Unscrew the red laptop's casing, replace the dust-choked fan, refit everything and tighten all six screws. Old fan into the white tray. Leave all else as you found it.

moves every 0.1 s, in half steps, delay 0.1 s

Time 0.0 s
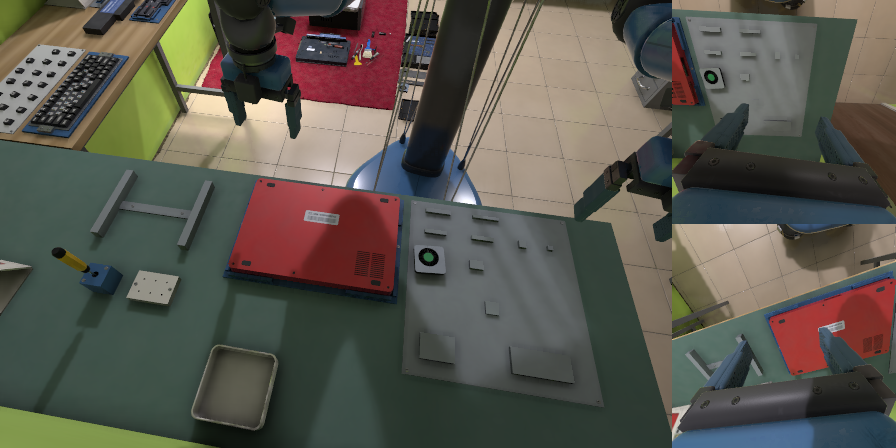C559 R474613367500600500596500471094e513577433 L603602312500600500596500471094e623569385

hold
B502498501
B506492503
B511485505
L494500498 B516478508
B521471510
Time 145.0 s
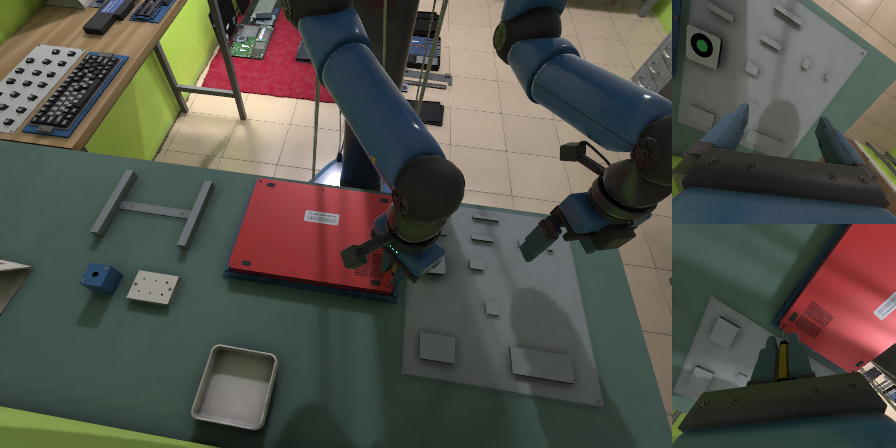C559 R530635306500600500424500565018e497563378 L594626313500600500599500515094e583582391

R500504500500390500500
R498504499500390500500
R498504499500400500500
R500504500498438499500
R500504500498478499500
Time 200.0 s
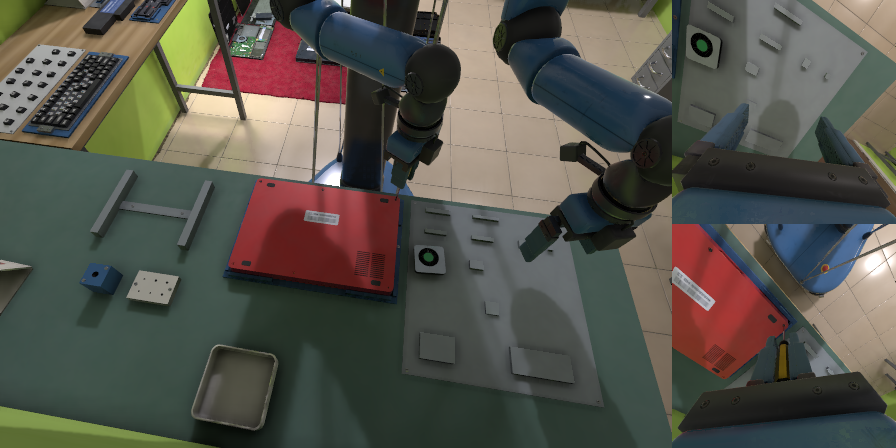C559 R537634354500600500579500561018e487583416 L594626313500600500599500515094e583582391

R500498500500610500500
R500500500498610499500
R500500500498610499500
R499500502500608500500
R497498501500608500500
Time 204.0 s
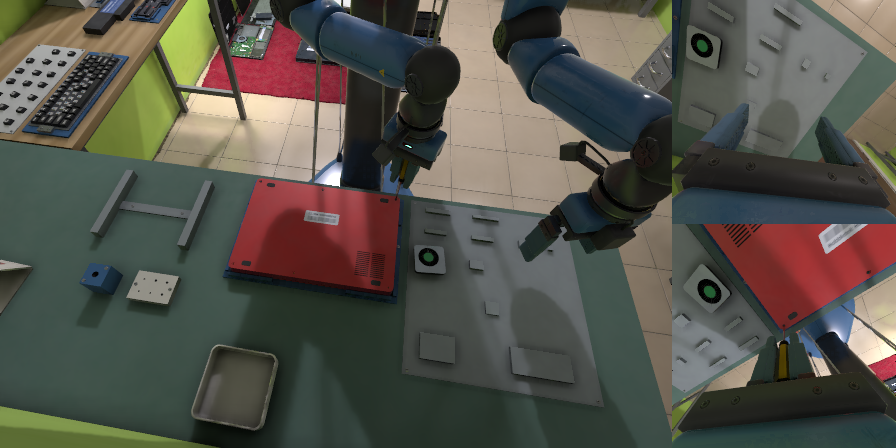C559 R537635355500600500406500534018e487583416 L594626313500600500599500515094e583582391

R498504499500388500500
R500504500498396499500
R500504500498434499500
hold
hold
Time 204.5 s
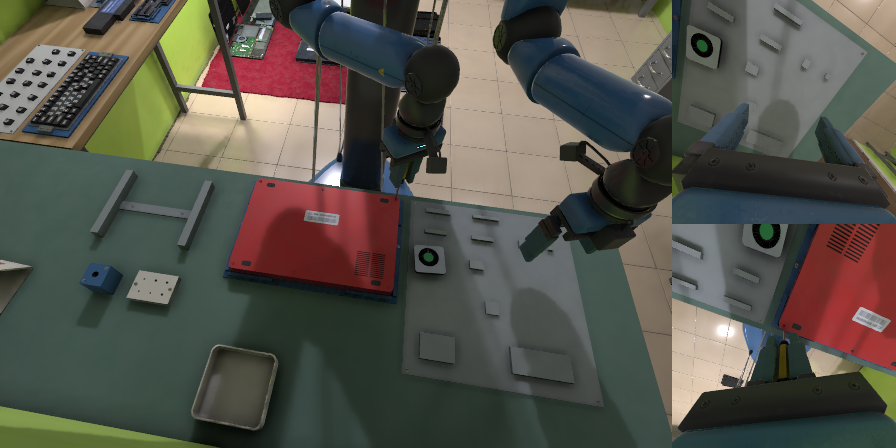C559 R537635355500600499410499456018e486583416 L594626313500600500599500515094e583582391

R500504500500498500500
R500502500
R500498500
R500494500500506500500
R500494500500546500500
R500498500500588500500
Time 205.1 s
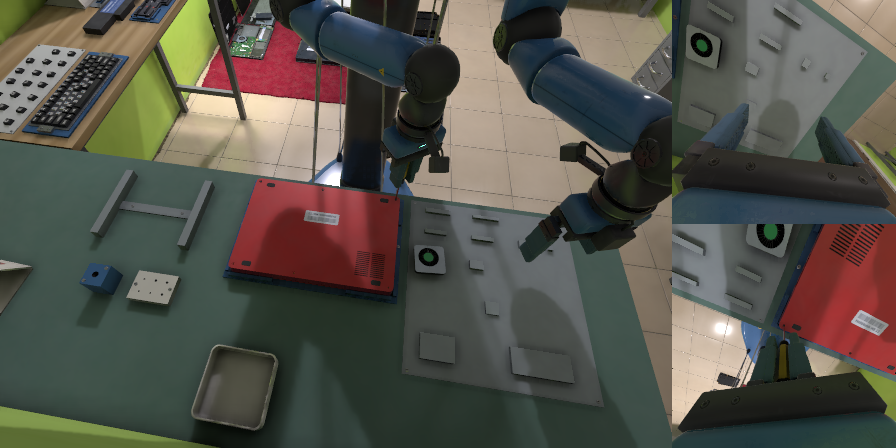C559 R537634355500600499408499462018e487583416 L595626313500600500599500515094e583582391

R502500501500604500500
R502498501498608499500
R500498500498610499500
R500500500500608500500
R500500500500608500500
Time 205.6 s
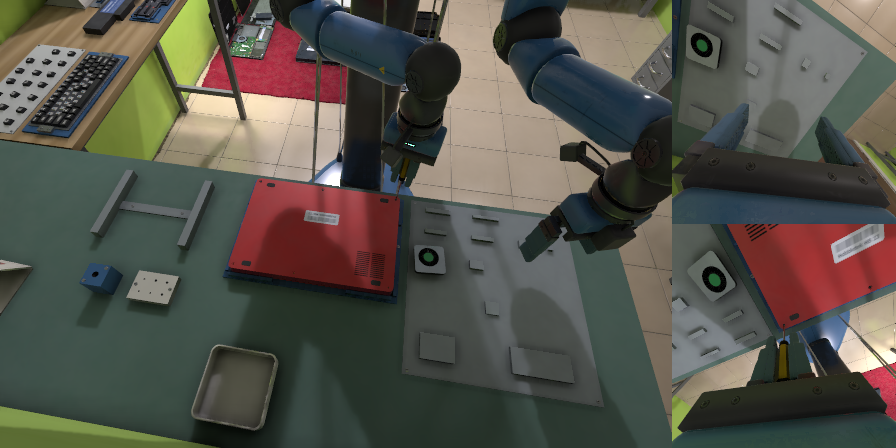C559 R537634355500600499418500557018e487583416 L595626313500600500599500515094e583582391

R500500500500610500500
R500500500500610500500
R501500498500608500500
R501498498498608499500
R500498500498610499500
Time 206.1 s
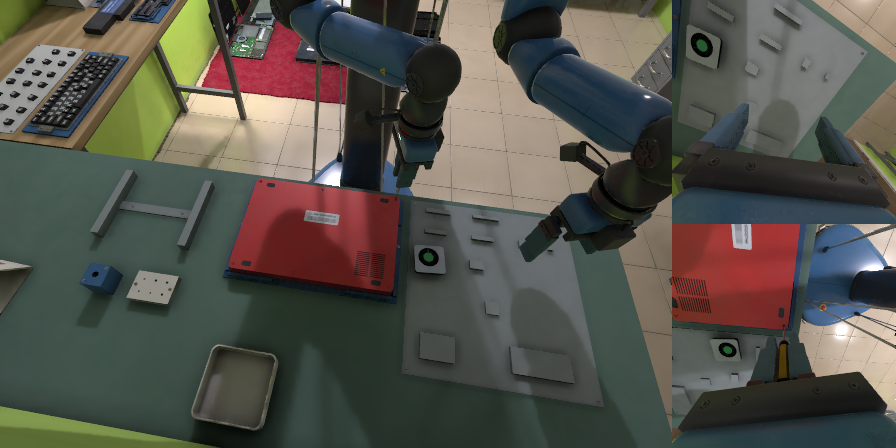C559 R537634354499600500508500600018e487583416 L594626313500600500599500515094e583582391

R500500500500610500500
R500500500501608498500
R498498499501608498500
R498500499500610500500
R500500500500610500500
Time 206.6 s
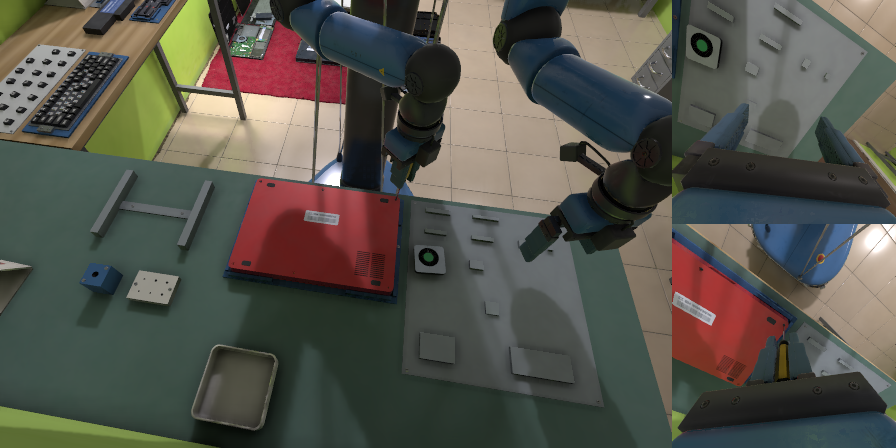C559 R537634354500600500590500543018e487583416 L594626313500600500599500515094e583582391

R500498500498608499500
R499498502498608499500
R499500502500610500500
R499500502500610500500
R500500500500608500500
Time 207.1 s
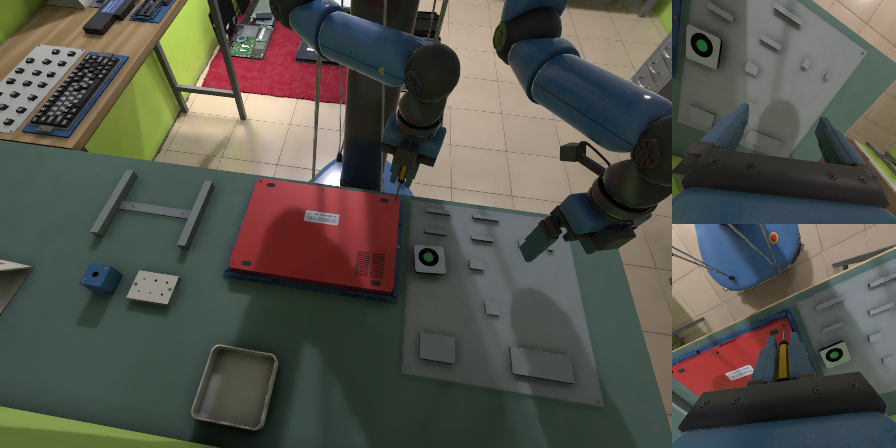C559 R537634354500600499588500453018e487583416 L594626313500600500599500515094e583582391

R500500500500608500500
R500500500500610500500
R499500502498610499500
R499500502498608499500
R499500502498608499500
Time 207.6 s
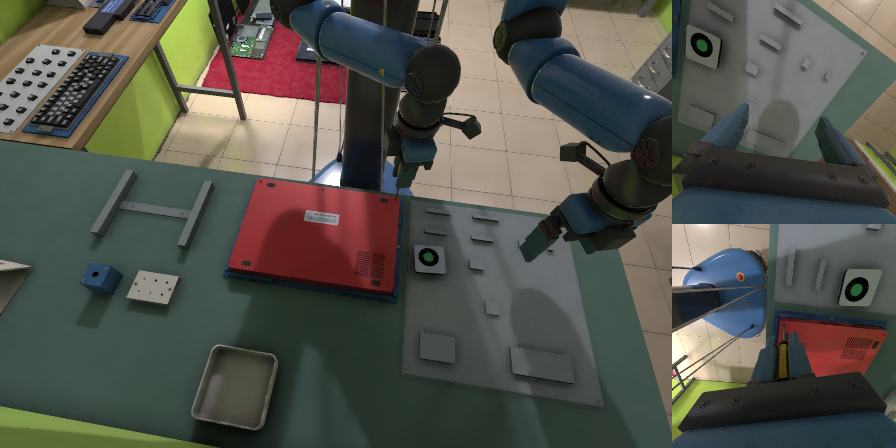C559 R537634354500600499493499400018e486583416 L595626313500600500599500515094e583582391

R499500502500602500500
R500504500500564500500
R500506500500514500500
R500504500500456500500
R500504500500412500500
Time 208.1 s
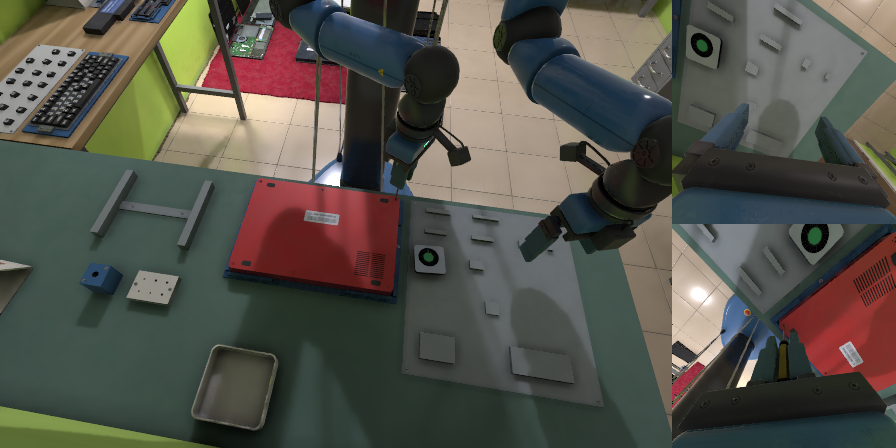C559 R537635354500600499440499420018e486583416 L594626313500600500599500515094e583582391

R500504500500394500500
R500504500502390501500
R500504500502388501500
R500504500502388501500
R500504500500388500500
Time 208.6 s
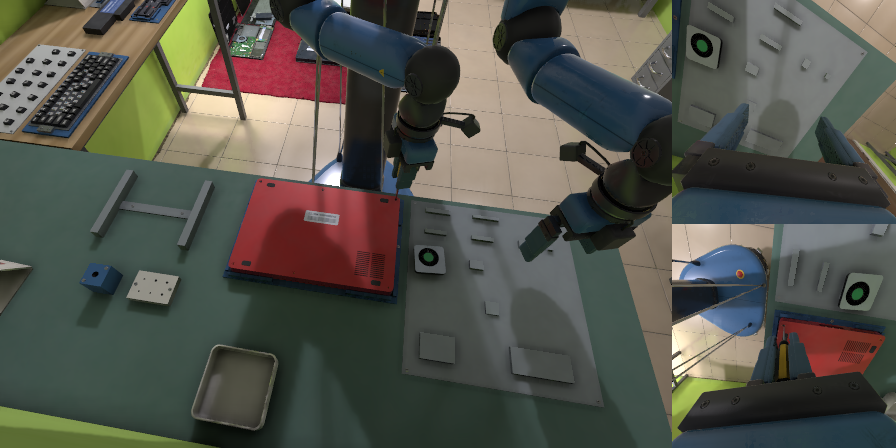C559 R537635354499600499539500408018e487583416 L594626313500600500599500515094e583582391

R500504500500388500500
R500504500500388500500
R500504500502388501500
R500504500502390501500
R500504500502388501500
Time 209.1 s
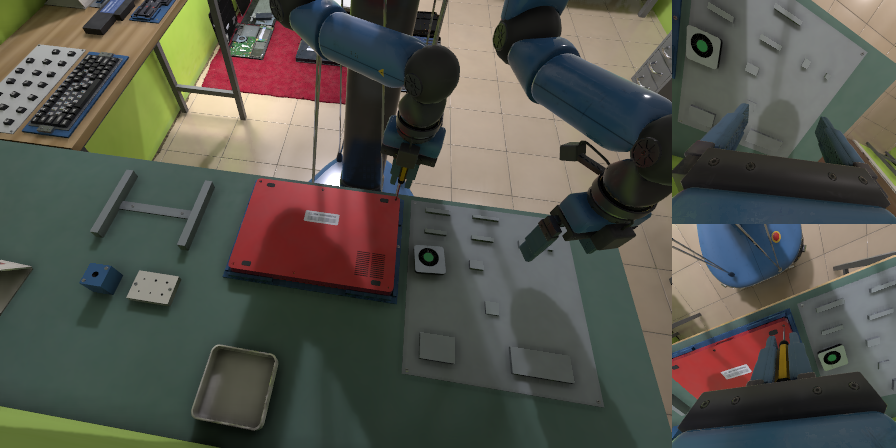C559 R537635354500600499599500487018e487583416 L594626313500600500599500515094e583582391

R500504500500388500500
R500504500500390500500
R500504500500388500500
R500504500500388500500
R500504500500388500500
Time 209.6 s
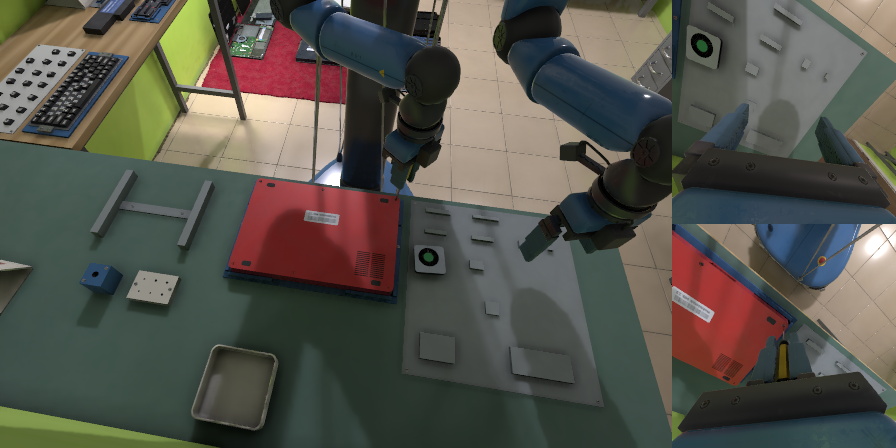C559 R537635354500600500561500579018e487583416 L594626313500600500599500515094e583582391

R499504502499388502500
R499504502499388502500
R500504500500388500500
R498504499500388500500
R498504499500388500500
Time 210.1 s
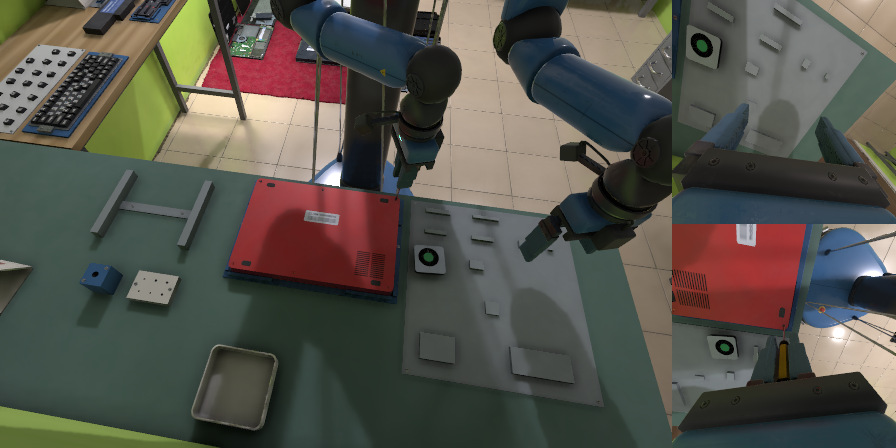C559 R537635355499600500462500592018e487583416 L594626313500600500599500515094e583582391

R500504500500390500500
R500504500500390500500
R498504499500388500500
R498504499500388500500
R498504499500388500500
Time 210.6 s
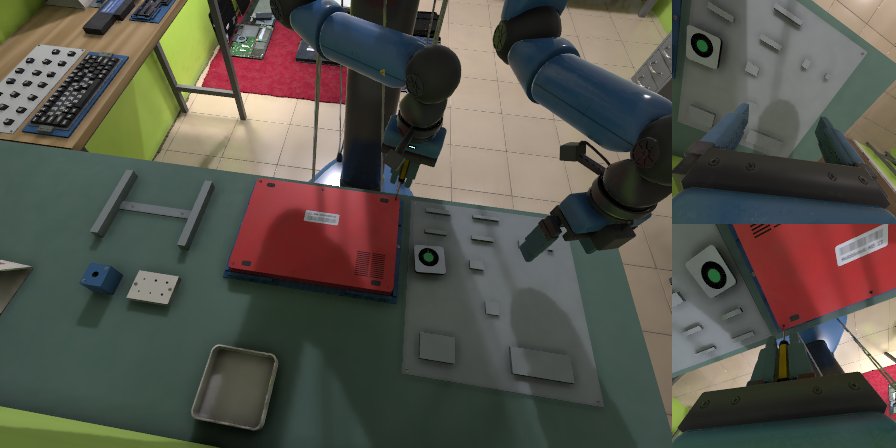C559 R537635355499600500403499524018e487583416 L594626313500600500599500515094e583582391

R500504500500396500500
R500504500500434500500
hold
hold
hold
